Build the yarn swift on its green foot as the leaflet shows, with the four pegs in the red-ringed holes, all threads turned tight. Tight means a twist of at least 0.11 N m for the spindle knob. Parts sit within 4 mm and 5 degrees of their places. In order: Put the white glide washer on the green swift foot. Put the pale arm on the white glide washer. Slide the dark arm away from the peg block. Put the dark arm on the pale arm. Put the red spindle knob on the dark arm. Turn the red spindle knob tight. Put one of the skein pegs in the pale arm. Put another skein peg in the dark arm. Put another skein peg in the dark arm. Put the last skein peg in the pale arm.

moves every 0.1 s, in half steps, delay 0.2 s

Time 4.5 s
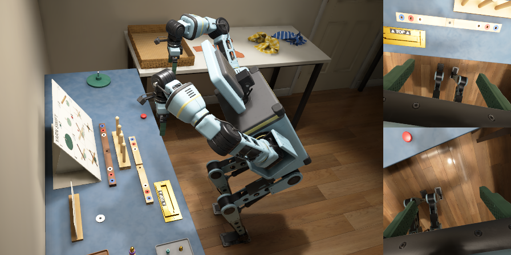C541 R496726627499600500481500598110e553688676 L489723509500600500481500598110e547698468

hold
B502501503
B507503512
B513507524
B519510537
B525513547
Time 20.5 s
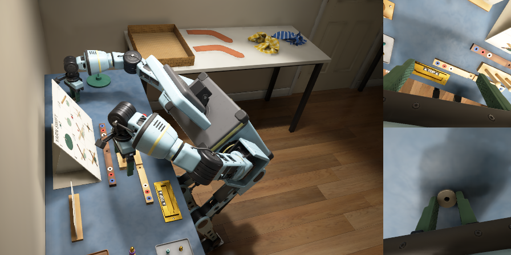C541 R368785619500600500425500566032e444729636 L460723453500600500451500587110e528698433

R524438549502482499500
R536452574500474500500
R543468588499470498500
R545474594499468498500
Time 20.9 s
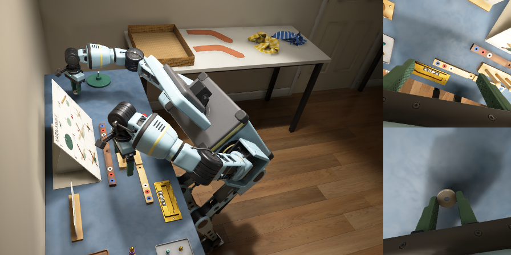C541 R372772626499600500419499559032e449727642 L460723453500600500451500587110e528698433

R545474594502466499500
R547476593502466499500
R544478590502468499500
R536482574502474499500
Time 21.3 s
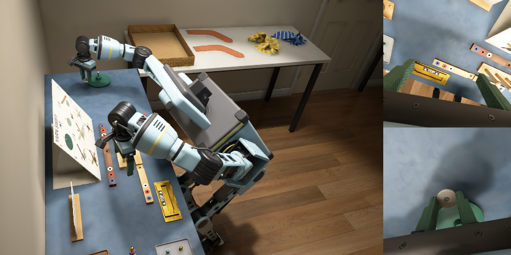C541 R382767647500600500407500537032e458731654 L460723453500600500451500587110e528698433

R526486552502482499500
R514492527502490499500
hold
hold
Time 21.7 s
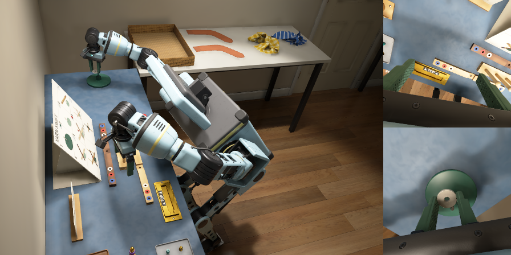C541 R389763661500600500402500521032e462735658 L460723453500600500451500587110e528698433

hold
R500500517
R500504534
R500512534
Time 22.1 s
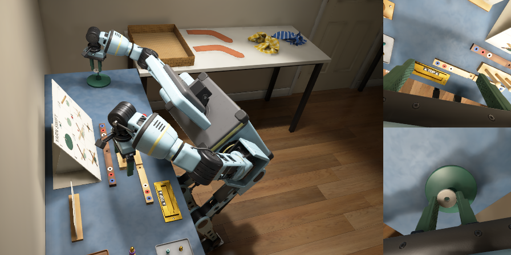C541 R389763661500600501402500520032e462735658 L460723453500600500451500587110e528698433

R501520525500500500500
R500522513
R500520504
R500518500
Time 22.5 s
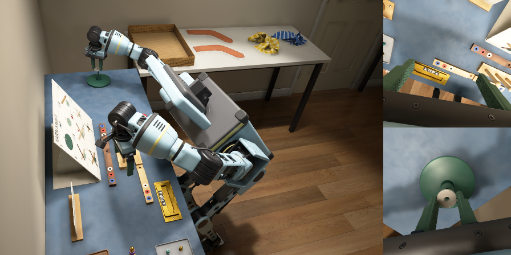C541 R390766668500600500402500520032e462736658 L460723453500600500451500587110e528698433

R500516500
R500516500
hold
hold
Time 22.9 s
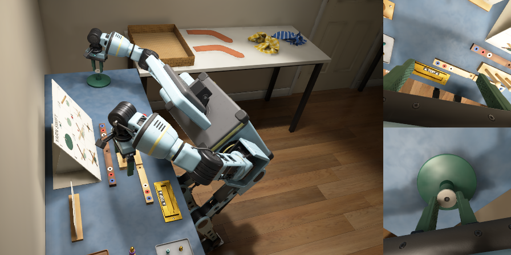C541 R390770668500600500402500520031e463738659 L460723453500600500451500587110e528698433

hold
hold
R500508500
R500518500
R500526500
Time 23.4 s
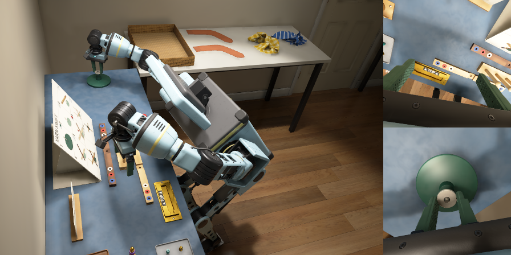C541 R390771668500600500402500520031e463738659 L460723453500600500451500587110e528698433

R500526500
R500524500
R500522500
R500514500
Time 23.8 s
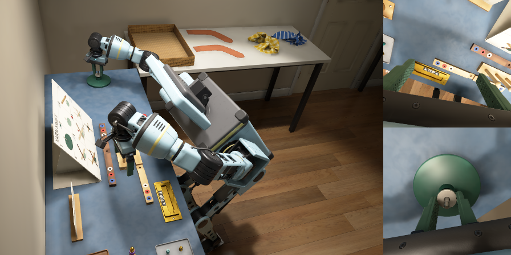C541 R390776668500600500402500520031e464741660 L460723453500600500451500587110e528698433

hold
hold
R500500500
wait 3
R498502501500500500524
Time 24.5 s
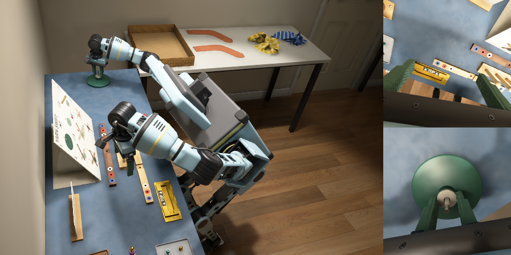C541 R390777668500600500402500520031e464741660 L460723453500600500451500587110e528698433

hold
R500500500
hold
R500498500
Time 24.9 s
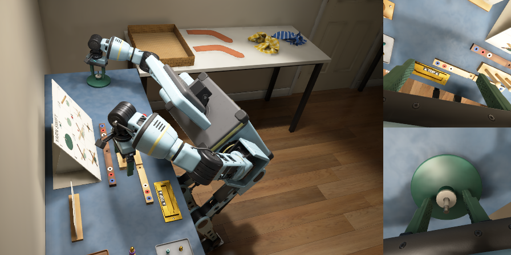C541 R389777668500600500402500520055e464741660 L460723453500600500451500587110e528698433

R500490500
R499476498
R501452497
R502430495
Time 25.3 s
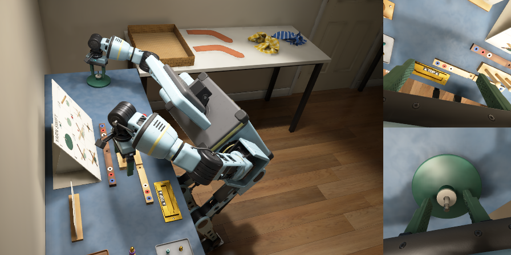C541 R389776668500600500402500520055e464741660 L460723453500600500451500587110e528698433

R506440487
R511464479
R514482476
R516484473
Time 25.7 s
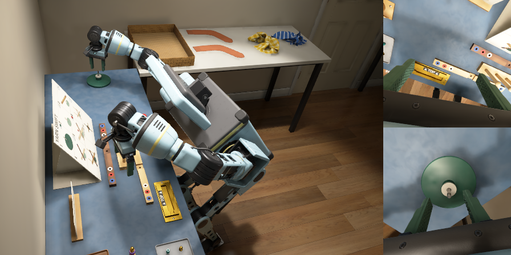C541 R391763665500600500402500520055e463736659 L460723453500600500451500587110e528698433

R517484470500498500500
R514484469e510498505
R515490471e513492506
R515492471e511488507
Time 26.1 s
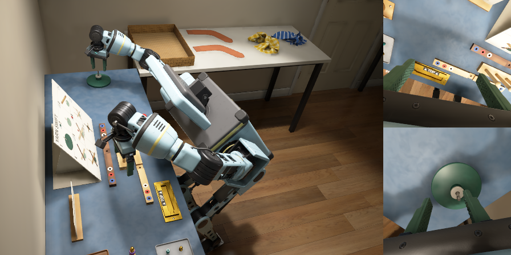C541 R394760660499600500402499519055e464738660 L460723453500600500451500587110e528698433

R517494470499498498500e513494506
R517492470e513494506
R517494470e508494505
R519492465e508492505
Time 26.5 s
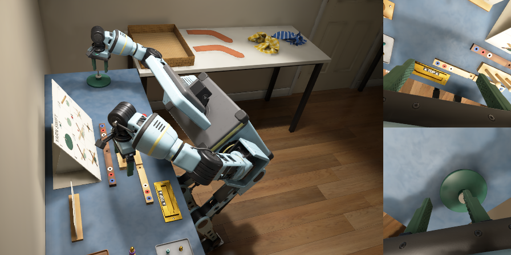C541 R398758653500600501402500519055e467736662 L460723453501600500451500587110e528699433

R532486441498498501500e521480509
R545480419498496501500e529460510
R553478412e534440507
R555480412499498498500e533426498
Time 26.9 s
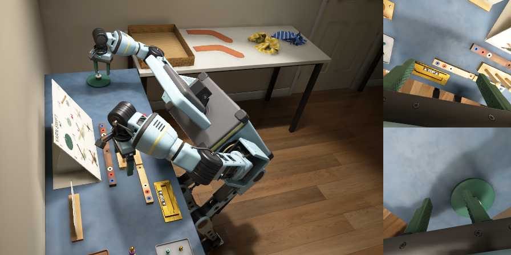C541 R404755641499600500402499517055e471731664 L460723453501600500451500587110e528698433

R552480410e534414488
R550478409497498499500e525424482
R552478409e513448483
R552478409497496499500e502460482
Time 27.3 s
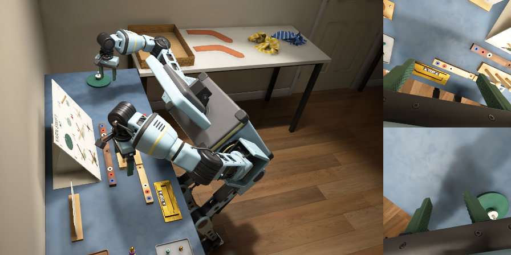C541 R416750621500600501401500517055e478714662 L460723453501600500451500587110e528699433

R550478409e498460477
R550478409e498454471
R550478409500496500500e499448464
R550478409
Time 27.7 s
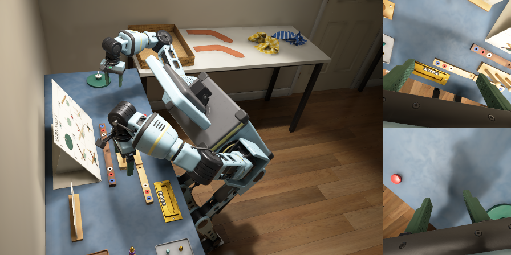C541 R427746602500600500401500515055e479705657 L460723453501600500451500587110e528698433

R550478409e494454460
R545480415497498499500
R536484431
R526488450
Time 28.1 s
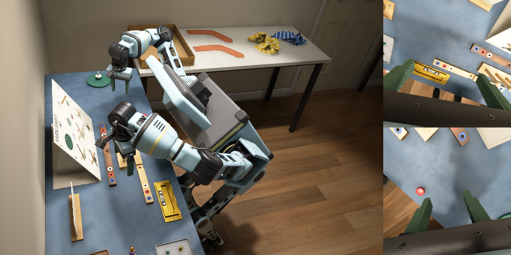C541 R437741583500600501401500513055e478694647 L460723453500600500451500587110e528698433

R514494474498498501500
hold
hold
hold
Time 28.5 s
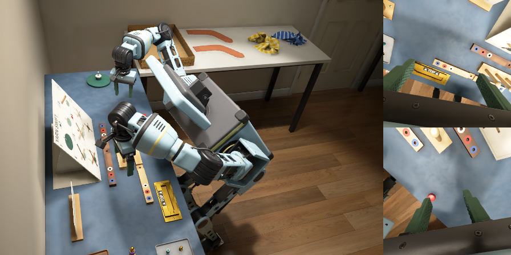C541 R441740577500600501401500513055e478690643 L460723453500600500451500587110e528698433

B500500501
B499502510
B497506525
B495509541
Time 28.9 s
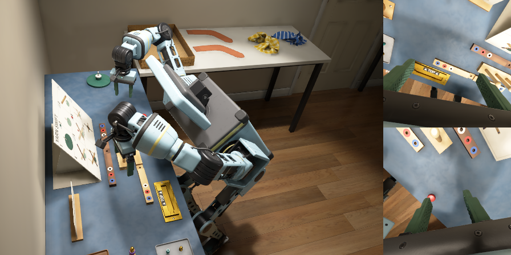C541 R441740575500600500401500511055e477690643 L461723452501600500450500586110e530698432

B493512554
B492513564
B492514568
B492514567
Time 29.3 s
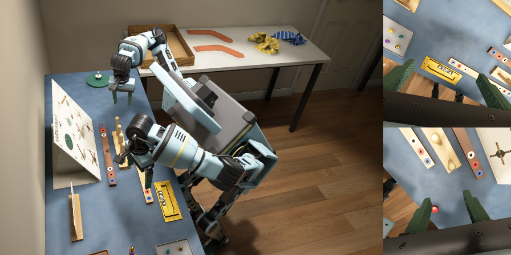C541 R443740553500600500400500496055e469690625 L482723435500600500437500578110e553698426

B493513562
B494511553
B495508540
B497505524
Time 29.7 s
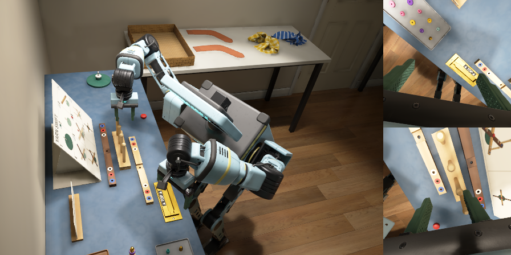C541 R451740527500600500403500477055e462690602 L512723418500600501423500564110e583698422

hold
hold
R512504487 B500500500
R531508469e494490472
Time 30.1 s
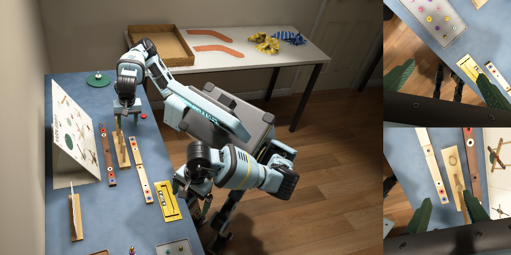C541 R453740521500600500404500473055e461690597 L518723415500600500421500561110e589698423

R550512450500498500500e487488454
R559520440500496500500e480492439
R558540443e470502436
R550560450499498498500e465514438
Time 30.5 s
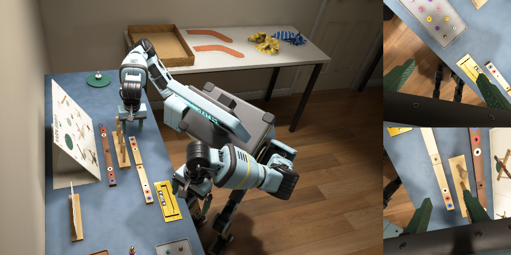C541 R463743511499600500404500471055e459687588 L519723415500600500421500561110e589698423

R533578469499496498500e464524454
R516586486e468526471
R505574496497498499500e477520483
R502554499
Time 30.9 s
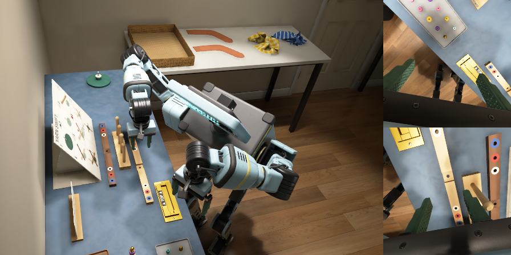C541 R470758503500600501405500469055e452691577 L519723415500600500421500561110e589699423

R501530502
hold
R500500500
hold
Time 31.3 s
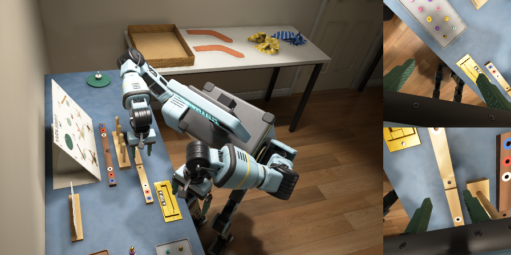C541 R470766504500600500405500469055e450693576 L519723415500600500421500561110e590698423

R501502497500500500490
R500512489
R501526480
R504544471500498500500e483516455
R506556464e475526445
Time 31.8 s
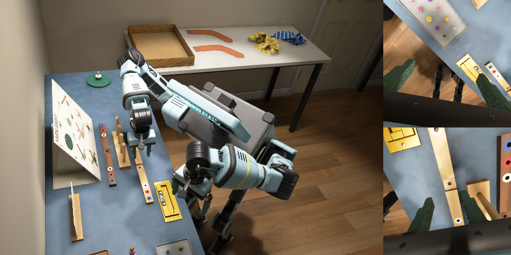C541 R470768502500600500405500469045e450692572 L519723415500600500421500561110e590698423

R502560471e471536451
R502554482e476534464
R502544493e485524478
R501532497
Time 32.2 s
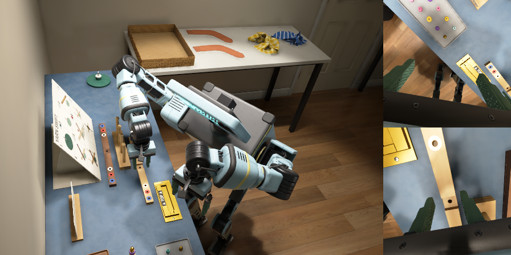C541 R471780495500600500405500468045e444699562 L519723415500600500421500561110e589698423

R500518500
hold
hold
hold
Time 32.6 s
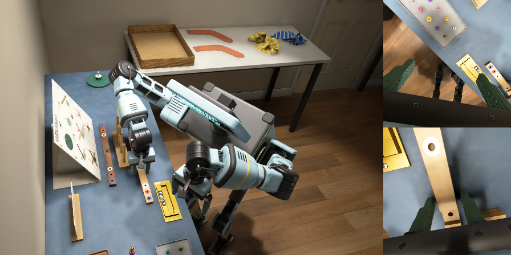C541 R471786495500600500405500468045e443701560 L519723415500600500421500561110e589698423

R500500500500500500460
R500500500500500500460
R500500500500500500463
hold
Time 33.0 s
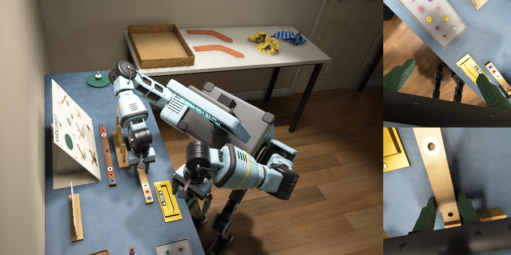C541 R471786495500600500405500468030e443701560 L519723415500600500421500561110e589698423

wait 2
R500480500
R498458501
R498434505
R497418514
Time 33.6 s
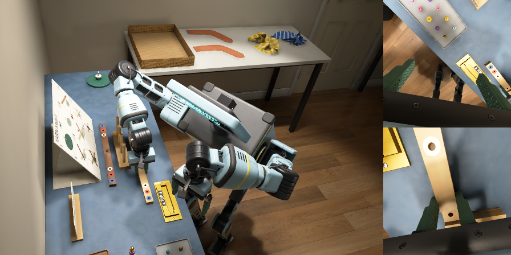C541 R471783495500600500405500468029e444700562 L518723415500600500421500561110e589698423

R494410525
R492410537
R490410542
R487412545
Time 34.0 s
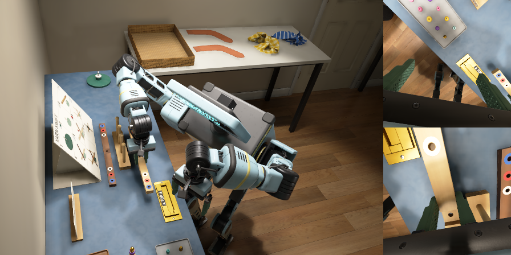C541 R470765499500600500405500468029e447696573 L519723415500600500421500561110e589698423

R481418552
R471428560
R459444568
R450456574
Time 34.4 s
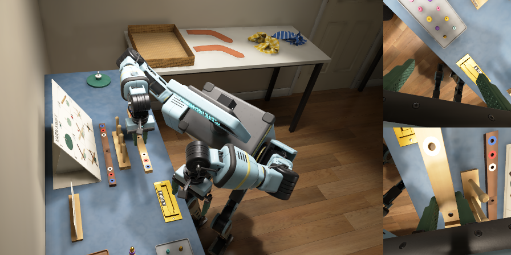C541 R467746510500600499405500468029e449698587 L519723415500600500421500561110e589698423

R449466574
R450472572
R458480558503502501500
R468486541
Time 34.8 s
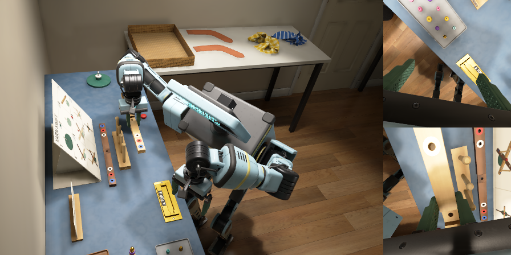C541 R457737526501600499405501468029e447709600 L519723415500600500421500561110e589698423

R482492521
hold
R500500500
hold
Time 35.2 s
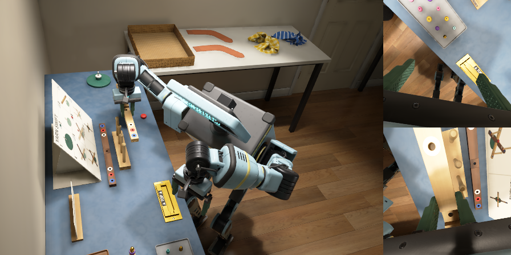C541 R451734534501600500405501469029e447713603 L519723415500600500421500561110e589698423

hold
B499496500
B498490500
B497483501
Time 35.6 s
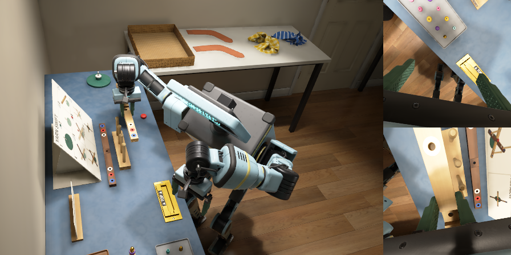C541 R451734534500600500405500469029e447713603 L518723415500600501421500561110e589698423

B496477501
B495472501
B494468501
B494466501
